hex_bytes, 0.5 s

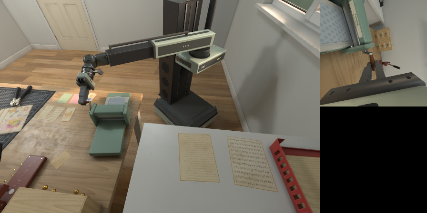R -409 535 527, 1 36 -93, 1 -93 -36, 14. Camera 1417, -1 74 68, 100 1 0

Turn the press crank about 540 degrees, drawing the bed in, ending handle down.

7FE944A2A77F8077F2E37
